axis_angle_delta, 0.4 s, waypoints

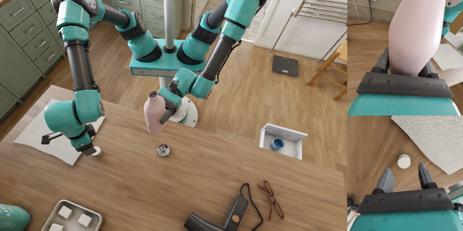R 740 -236 259, 6 0 -100, -84 -54 -5, 58. L 633 11 330, 83 -54 -11, -54 -84 4, 62. Camera 982 107 913, -52 -4 -86, -8 100 0

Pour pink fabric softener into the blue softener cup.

right position: -1.0 -1.7 4.9; rotation: -0.03 -1.00 0.00 14.6
left position: -2.4 9.5 0.3; rotation: -0.45 0.32 0.84 8.7; gripper: 5.2
